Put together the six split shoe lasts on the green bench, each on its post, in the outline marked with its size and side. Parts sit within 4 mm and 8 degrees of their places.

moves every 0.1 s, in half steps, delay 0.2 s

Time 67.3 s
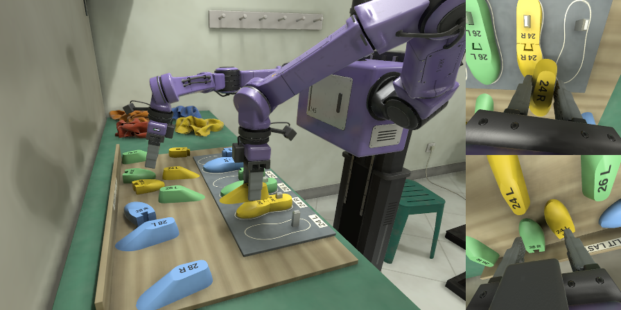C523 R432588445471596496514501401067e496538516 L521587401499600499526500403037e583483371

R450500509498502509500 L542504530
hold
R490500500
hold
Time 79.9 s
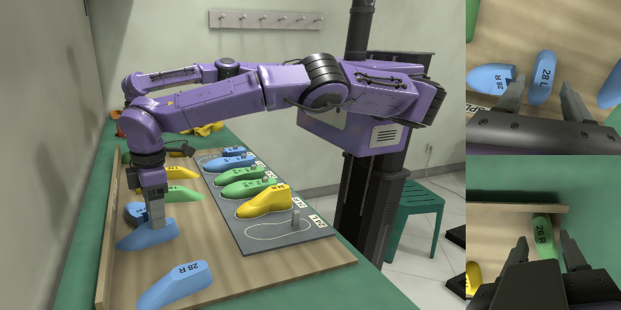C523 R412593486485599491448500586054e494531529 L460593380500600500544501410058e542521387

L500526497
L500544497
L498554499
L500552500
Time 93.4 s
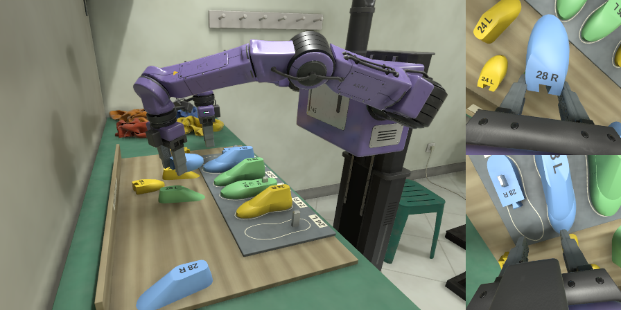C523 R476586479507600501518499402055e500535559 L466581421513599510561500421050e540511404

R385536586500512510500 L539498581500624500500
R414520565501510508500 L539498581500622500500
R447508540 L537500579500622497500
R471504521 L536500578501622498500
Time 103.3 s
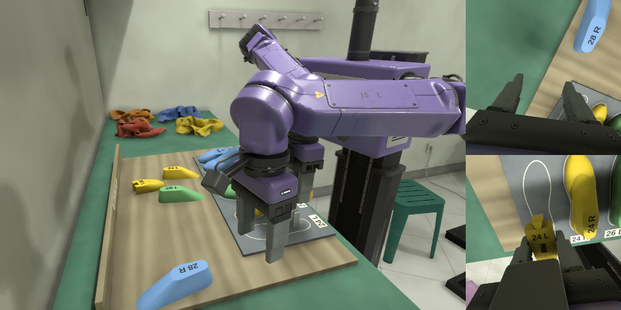C523 R539583389500600500468500595041e519505468 L514577341500600500446500584064e597523351

hold
R503514500
R504526501500498500500
R504538501
R503542502
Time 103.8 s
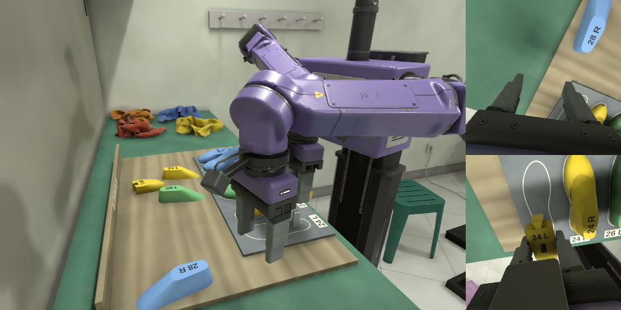C523 R539585389501600500468500595041e519506467 L514577341500600500446500584064e597523351

R502540501
R502536501
R500538500
R500542500e497524490
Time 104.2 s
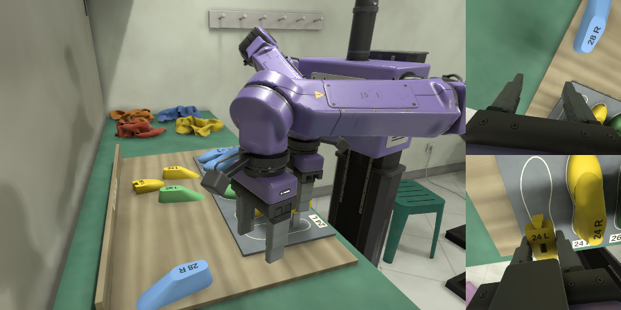C523 R539591389501600500467500594041e519508466 L514577341500600500446500584064e597523351

R500546500e497526490
R500544500e497526490
R500536500e499520492
R500530500e499516494
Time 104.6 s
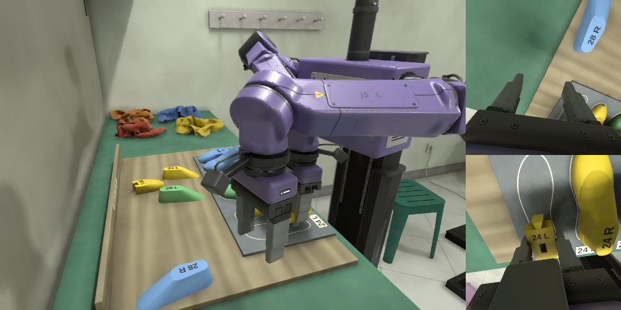C523 R539598389500600500467500594041e519512465 L514577341500600500446500584064e597523351

R499520502e501508496
Re500506497
hold
hold
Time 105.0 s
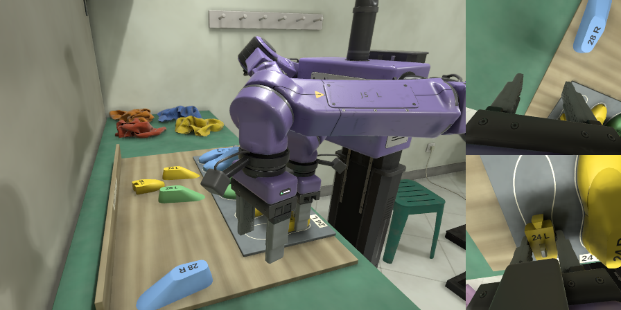C523 R539601389500600500467500594041e519514464 L514577341500600500446500584064e597523351

hold
R500502500500500500510
hold
R500502500
hold
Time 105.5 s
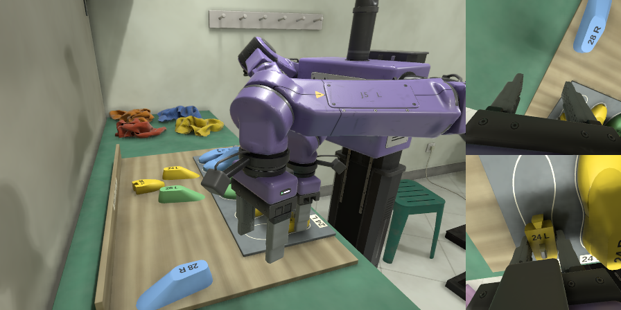C523 R539602389500600501467500594051e519514464 L514577341500600500446500584064e597523351

R502490501
R502472501
R496446502
R486420505e491462521
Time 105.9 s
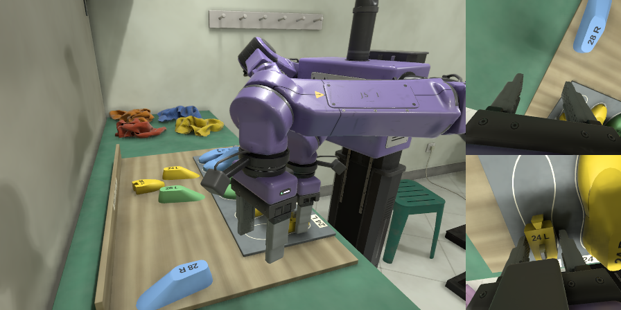C523 R539601389500600500467500594051e519513464 L514577341500600500446500584064e597523351

R461410515499498502500e479456534
R426414526499494504500e462458549
R390434541498490506500e447466562
R360460550498488506500e434480573
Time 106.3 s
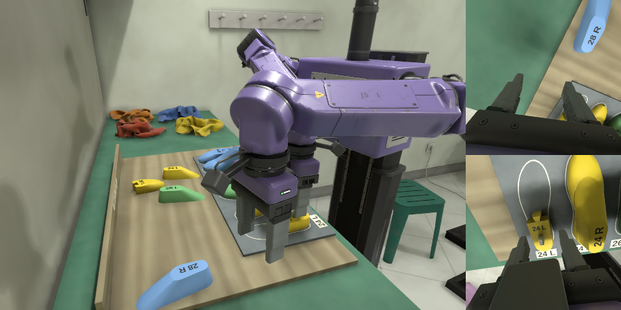C523 R534588391500600500466500594051e516507469 L514577341500600500446500584064e597523351

R341482559498488506509e428492576
R333494562498488506500e430502577
R331500564498488509500e433512577
R330500563498486509500
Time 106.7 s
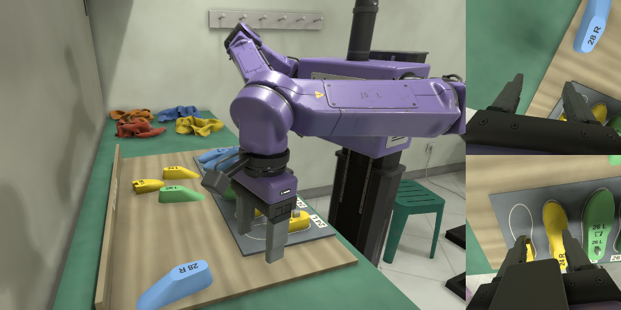C523 R511583399497600498460500592060e506505481 L513577341500600500446500584064e597523351

R330500563498486509500
R330502563497486508500
R329510564497488508500e455534561
R330524563497488508500e457548555
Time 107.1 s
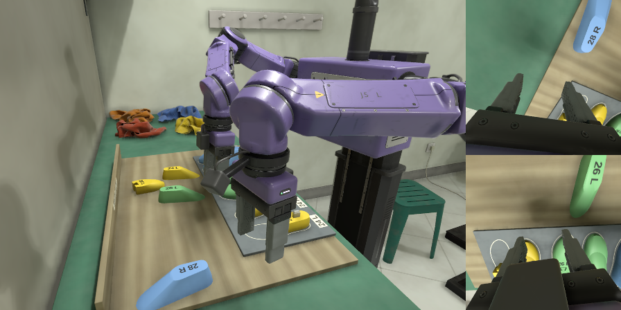C523 R484583409493600496453500588060e497507492 L514577341500600500446500584064e597523351

R329542564497488508500
R330556563497488508500
R334558561495488509500
R343548558495488509500
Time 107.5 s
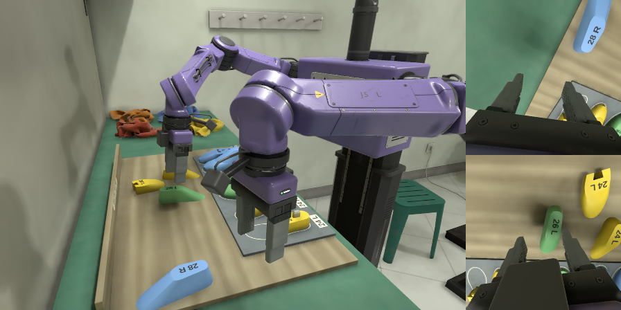C523 R454589420490599493446500584060e490515500 L514577341500600500446500584064e597523351

R368532549497490508500
R401516537498492506500
R438506521e498530499
R470500510e498518499
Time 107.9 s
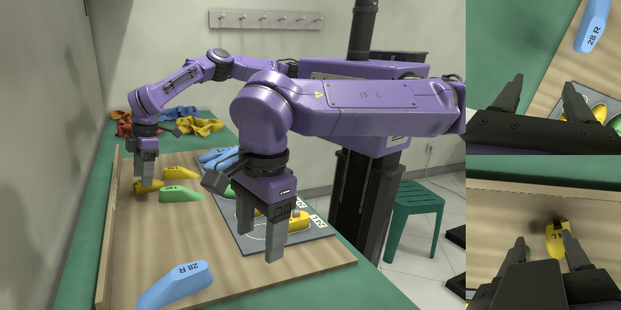C523 R435595427487599491442500582060e488524501 L513577341500600500446500584064e597523351

hold
hold
hold
hold
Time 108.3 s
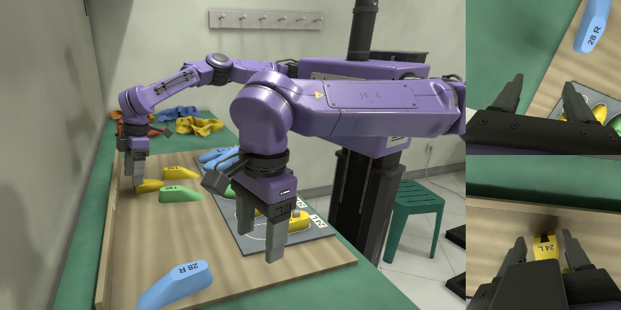C523 R431595429486599490441500581060e488526501 L514577341500600500446500584064e597523351

R501512498
R501524498499502502500
R501538498
R500544497
R501540498
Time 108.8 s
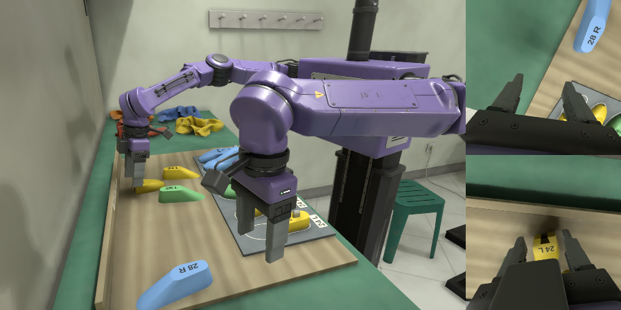C523 R432598428486598490442500581060e488527501 L514577341500600500446500584064e597523351

R500532500
R500520500
R500512500500500500460
R500504500500500500460
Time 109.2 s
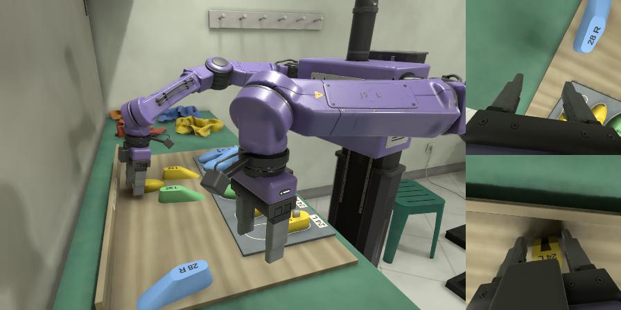C523 R432603428485598490442500582060e488529500 L513577341500600500446500584064e597523351

R501502498498500499460
R500502500498500499490
R500502500498500499490
R500502500500500500490
hold
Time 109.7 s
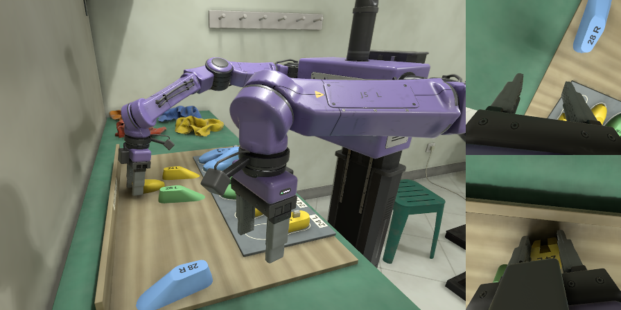C523 R431603428485598490442500582045e488530500 L514577341500600500446500584064e597523351

hold
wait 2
R504484498500498500500
R511464493500492500500
R531432483499474502500
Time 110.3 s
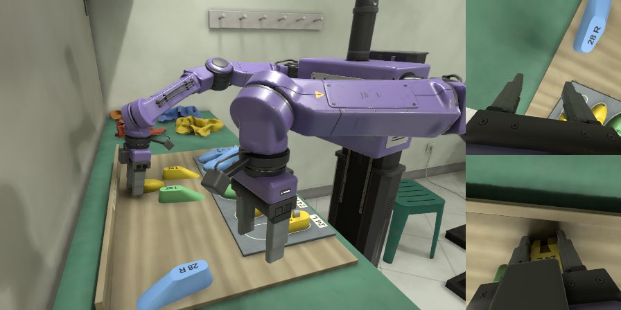C523 R432603428485598490442500581045e488529500 L514577341500600500446500584064e597523351

R559412473500452500500e500454530
R593414458500426500500e498458532
R620428449500406500500e498470526
R637454441500390500500e499484512
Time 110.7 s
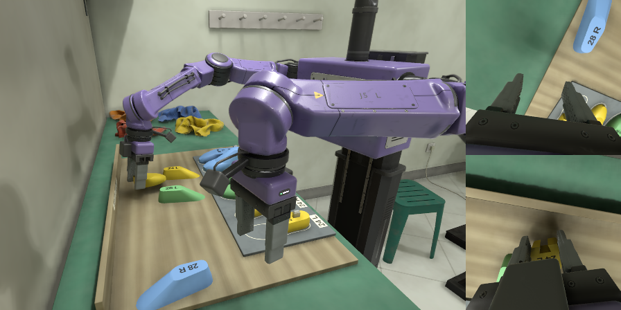C523 R437594425486598488430499572045e487523503 L513577341500600500446500584064e597523351

R645476438501382498500e501500498
R649492436501380498500e503510482
R650498437501380498500e506516469
R649500438500380500500e509518459
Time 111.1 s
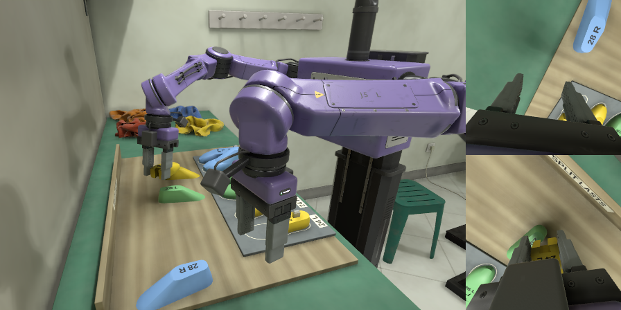C523 R457587416495598482402499521045e487522504 L514577341500600500446500584064e597523351

R651500440500380500500e513522447
R648500440500380500500e519524439
R649500441500380500500e526524427
R647500442500380500500e534528420
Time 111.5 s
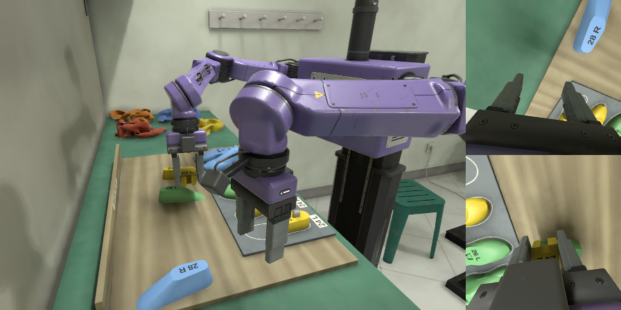C523 R484587405508598484413500450045e489525497 L513577341500600500446500584064e597523351

R647504442500380500500
R645512443500380500500
R644524445500382500500
R637530447500388500500e572540407
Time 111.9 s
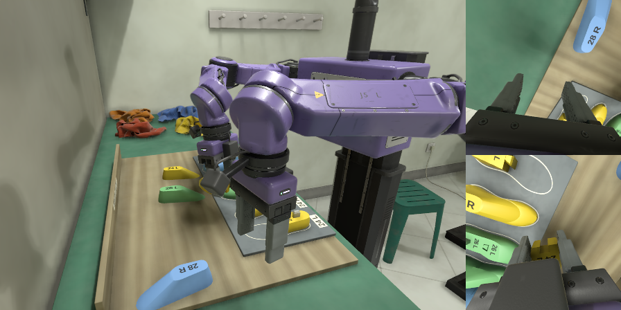C523 R507587396516598493462500407045e495529484 L513577341500600500446500584064e597523351

R625530450500398500500e577540413
R598520462500418500500
R568512474500442500500
R538504487499468502500
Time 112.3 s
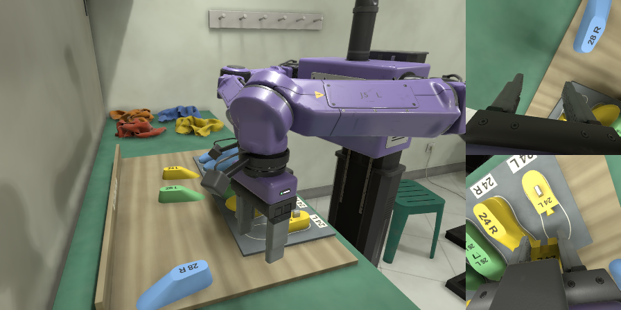C523 R527592388518598504519500402045e507534469 L514577341500600500446500584064e597523351

hold
hold
hold
hold
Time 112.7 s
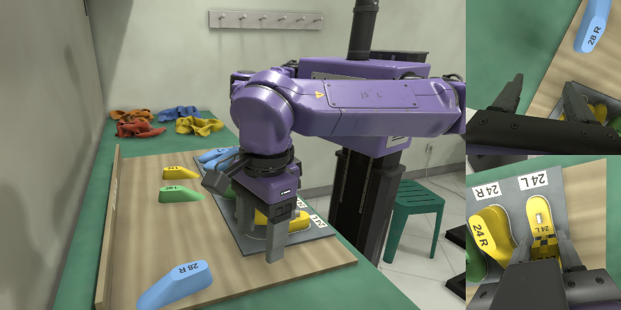C523 R532592386517598506533500405045e511535466 L514577341500600500446500584064e597523351

R500504500
R499510502498500499500
R500518503
R500524503
R500528503
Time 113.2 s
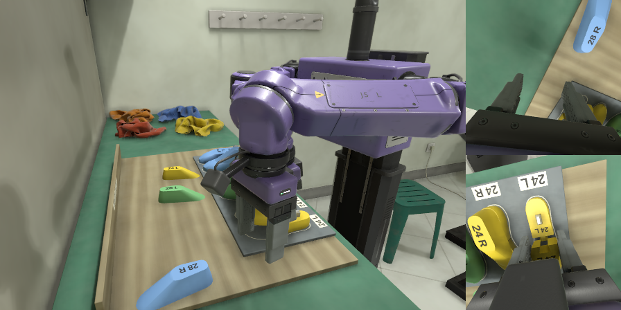C523 R532593386517598506533500405045e510536466 L514577341500600500446500584064e597523351

R500532500
R500534500
R500536500
R502530501
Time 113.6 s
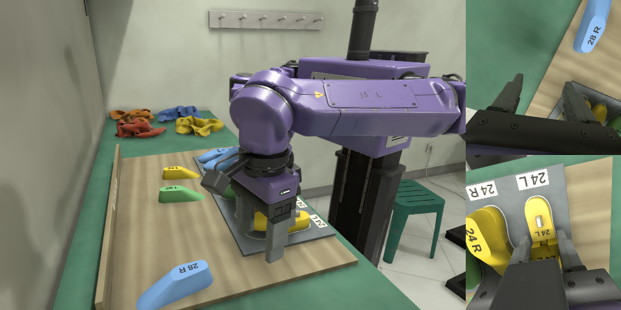C523 R532598386517598505533499406045e510538467 L514577341500600500446500584064e597523351

R500522500
R500514500
hold
R500506500e499512502
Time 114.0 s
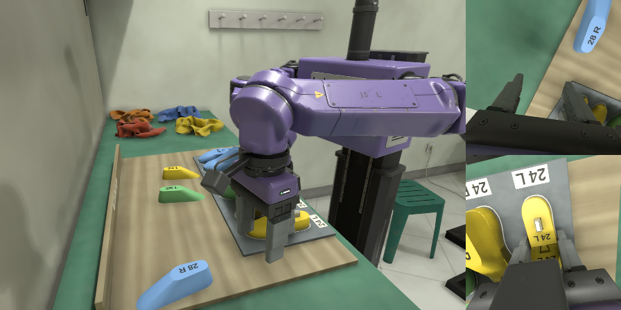C523 R532601386517598505533499405045e511539466 L514577341500600500446500584064e597523351

R500502500
R500500500
hold
R500500500500500500500
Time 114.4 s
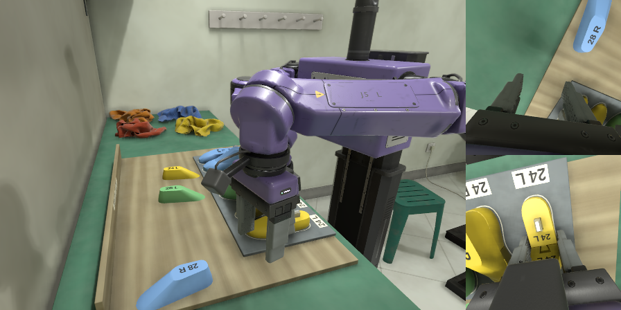C523 R532601386517598505533499405045e511540466 L514577341500600500446500584064e597523351

hold
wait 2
R500500500500500500512
hold
hold
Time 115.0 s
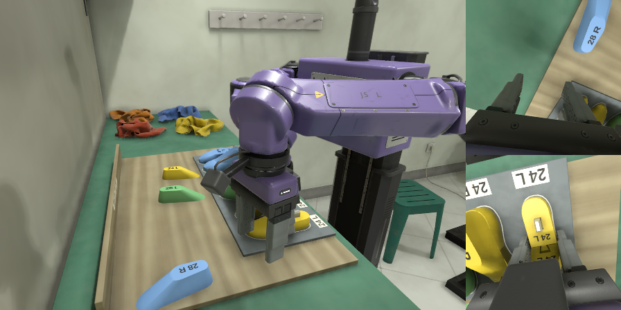C523 R532601386517598505533500406050e511540466 L514577341500600500446500584064e597523351

hold
R500492500
R500476500
R499448504 L498500503
R497418513500502500500 L494502511
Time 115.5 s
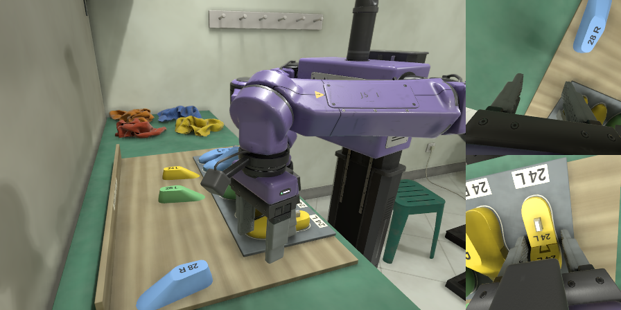C523 R532600386517598505533500406057e511540466 L514577341500600500446500584064e597523351

R491396538499508502500e458444538 L482506529498502503500
R480388571499514504500 L465510559495502506500
R469402608497520508500 L446514590493504509500
R462426640498526509500 L428518619493506512500e454502520
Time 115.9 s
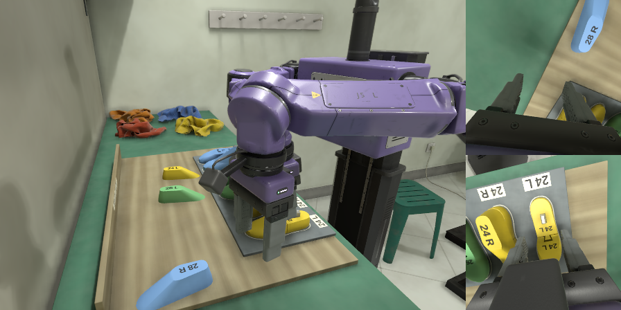C523 R531587390516599504530499405057e505532471 L511578344499600499446500584064e596523351

R459454661499530512500 L416522637492506514487e440502529
R458478672501532511500e426460658 L412524647492506517500e429504536
R456492674501532511500e439470663 L409528650492506517500e420506547
R455500675503534512500e456478668 L409528650491506518500e416506553
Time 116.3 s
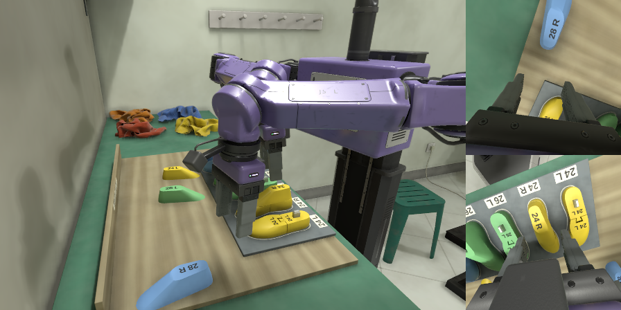C523 R524577413510599500515499401057e492522493 L499581364492600495448500586051e587523356

R457502669503532512500e471482665 L408530651491508518500e413508564
R461502662503530512500e486486659 L408530651491508518500e411510575
R467502637503526510500e497492637 L409530650492508517500e411512585
R476502603502520507500 L409528650492506517500e412514597
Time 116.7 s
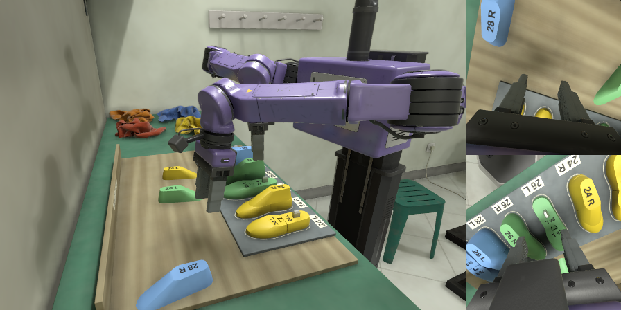C523 R517577439504600499498499400057e486519519 L485585387483598490452500588051e573524365

R484500566 L413524645492506517500e416516605
R491502534503506502500 L416522637492506517500e428522606
L429518614493506515500
L447514585496504512500
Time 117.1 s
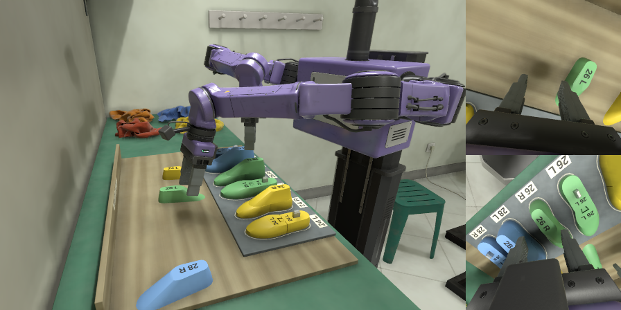C523 R514577453500600499489499401057e486519533 L470590413474596486455500589051e560526381

L467510553
hold
hold
L499500502
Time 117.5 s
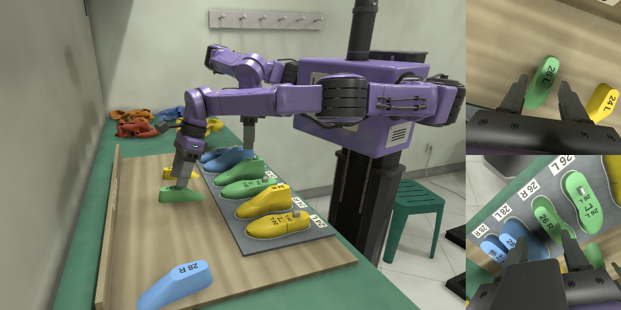C523 R514577453500600500489500401057e486519533 L464592422470594485456500590051e555529391

hold
hold
B500500495
B500500481
R500500503 B500500462
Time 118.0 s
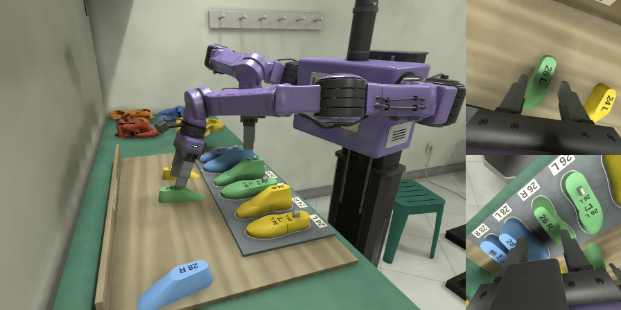C523 R514577453500600500489500401057e486519533 L464592422470594486457500590051e554529391

L499500504 B500500446
L498500506 B500500439
B500500442
B500500453
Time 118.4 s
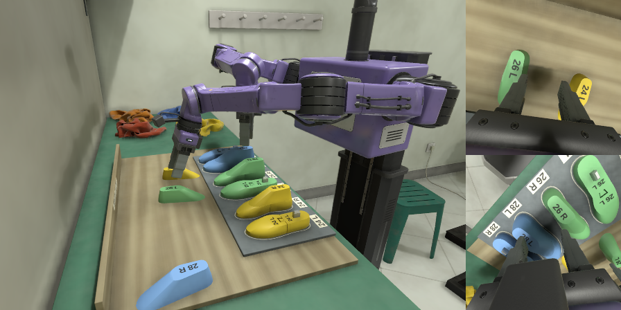C523 R511577468500600500473500404057e495519548 L456592445468594491471500596051e543529399

B500500472
hold
R501500496 L501498496
hold
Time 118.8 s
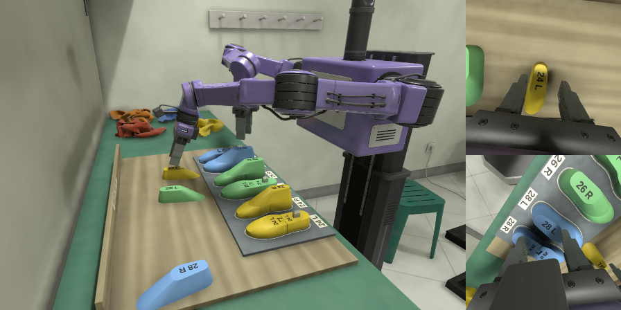C523 R511577475500600500466500406057e502519559 L454592456467594493478500598051e535529405

hold
hold
L500500500
hold
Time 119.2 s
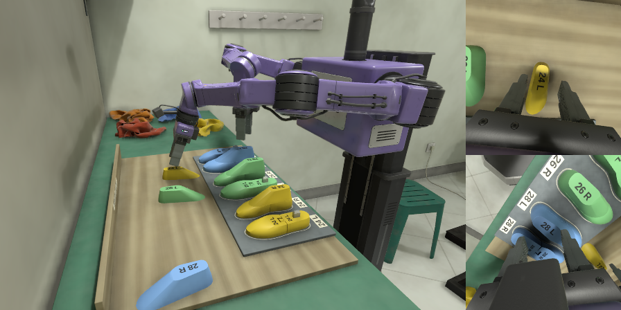C523 R511577474500600500467500406057e501519558 L455591455467594493478500597051e536528405

hold
L502504497
L502508494
L503520492499500502500
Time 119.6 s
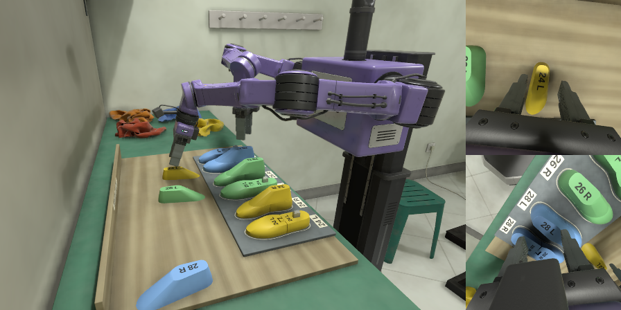C523 R511577474500600500467500406057e501519558 L455592455467594493478500597051e536529405

L502532494
L502544497
L501548498
L500544500
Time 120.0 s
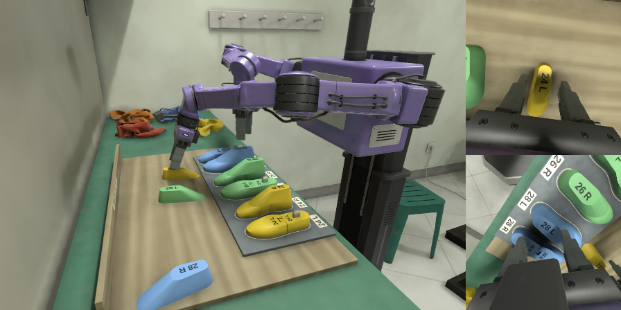C523 R511577474500600500467500406057e501519558 L455597454467594492478500597051e536530404

L500534500
L500522500
L501512498500500500460
L500504500500500500460
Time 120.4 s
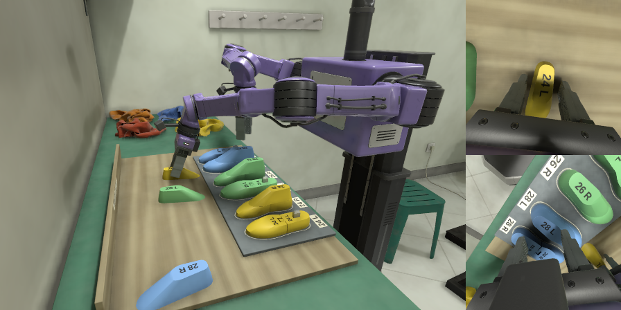C523 R511577474500600500467500406057e501519558 L455602454467594492478500597051e535532405

L500500500500500500460
L500498500500500500490
L500498500500500500490
L500498500500500500490
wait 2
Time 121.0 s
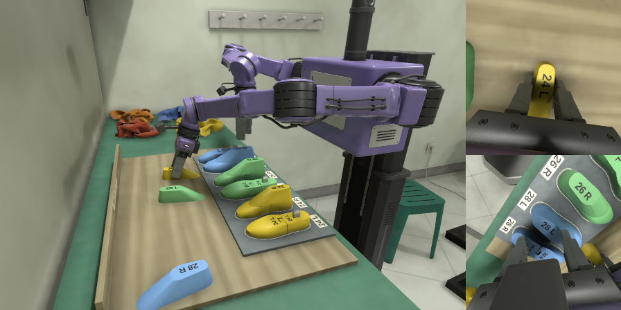C523 R511577474500600500467500406057e501519558 L455602454467594492478500597036e535533405

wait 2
L501482498500498500500e501496496
L504460495500494500500e502486491
L518426483500480500500
L535402469500462500500
L560394448500434500500
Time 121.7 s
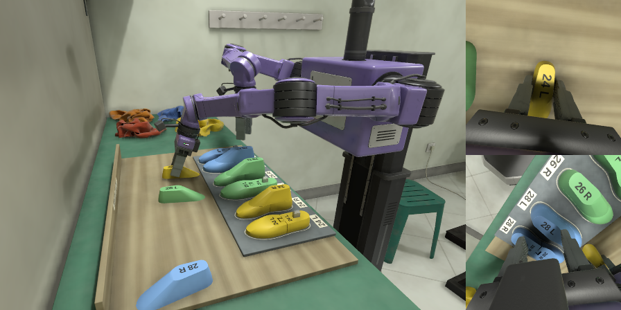C523 R511577474500600500467500406057e501519558 L455598453467594491475500597036e536531403

L582404427498408499500e531402461
L600434413498390499500e535406461
L611462406500380497500e537416465
L615484404500376497500e539422469
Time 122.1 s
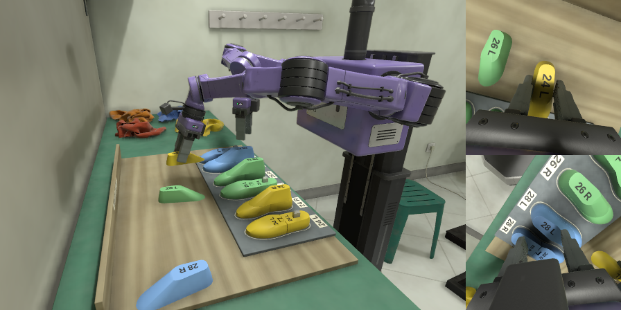C523 R511577474500600500467500406057e501519558 L466582444472594479438499578036e540516397

L615494404500374497500e540428471
L616498406500372497500e543434470
L617500408498372499500e547438468
R495504494500498500500 L620500411500372497500e553442465
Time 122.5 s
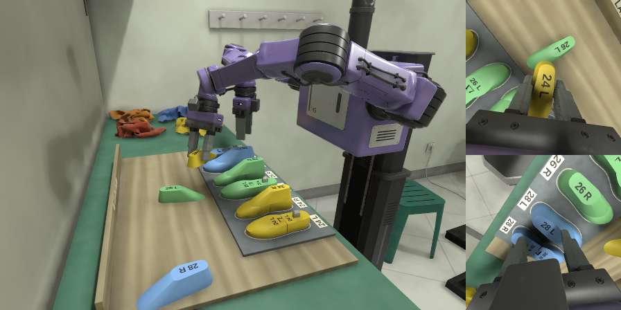C523 R511577474500600500467500406057e501519558 L484580429491594467403499523036e546504391

R485506483500494500500 L619500412500372497500e558444461
R462514458500488500500 L617498414500372497500e563448455
R437520431500480500497 L616500416500372497500e569454450
R412528401500470500500 L615502417500374497500e577458443
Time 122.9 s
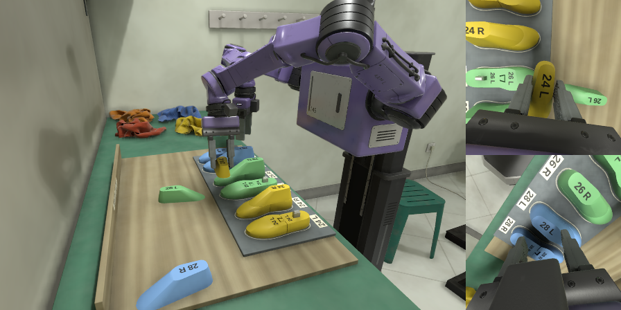C523 R509578473500600500468500405057e500520556 L500580417511594469407499464036e555495385

R394534379500464500500 L614506419500374497500e585466439
R382538368499460502500 L613516420500374497500e590474436
R379542363499460502500 L610530423500374497500e594486434
R377544362498460503500 L605536427501378498500e596492435
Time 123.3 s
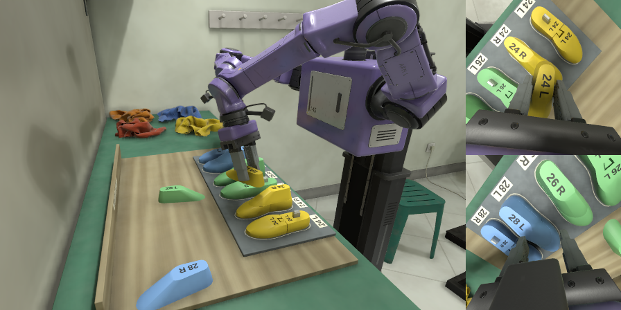C523 R494582455501600501486501401054e496525539 L519581402530594485457500410036e568489376

R377544364499460502500 L594536434501388498500e597498441
R386540373499462504500 L573526448500412500500e580498456
R397534385498464503500 L553514465498438499500e560500471
R419528409498472503500 L530506481498464499500e537500485
